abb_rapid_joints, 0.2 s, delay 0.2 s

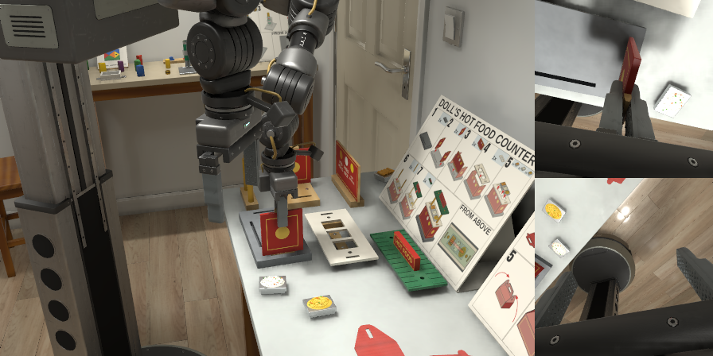R joints 97 43 -109 113 -75 0 159, 475 -297 329, 0 0 -100, 0 -100 0, 110. L joints 70 0 -118 85 -61 -18 29, 412 34 103, 1 1 -100, 57 -82 0, 5. Torso joints 943. Base. Camera 806 -953 691, -36 83 -42, 93 37 -4
T_ROB_R: MoveAbsJ [97.2,42.6,-109.1,112.6,-74.9,-0.5,159.0], vmax, fine, tool0;
T_ROB_R: g_MoveTo 110.0;
T_ROB_L: MoveAbsJ [69.6,0.5,-117.7,84.5,-61.0,-18.1,29.0], vmax, fine, tool0;
T_ROB_L: g_MoveTo 5.3;
Set_torso [943.4];
Set_base [0.0,0.0,0.0];

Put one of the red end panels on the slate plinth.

T_ROB_L: MoveAbsJ [69.4,0.4,-117.8,84.1,-60.8,-18.1,28.8], vmax, fine, tool0;
T_ROB_L: g_MoveTo 0.0;
Set_base [0.2,0.0,0.0];
